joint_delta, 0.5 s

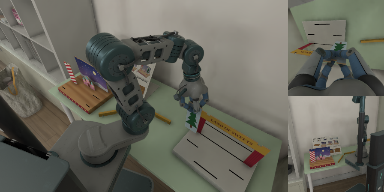R joints 47 -13 -22 133 27 59 -79, 317 -334 261, -3 -26 -96, 94 33 -12, 5, tips 0 -11 157, 11 0 156, 0 12 156, -12 0 157. Torso joints 571. Base. Camera -200 -286 809, 67 23 -71, 33 -94 0

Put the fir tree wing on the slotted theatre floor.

R267465400502713536565495t500520487i471500479m500471479r530500479 B500500500
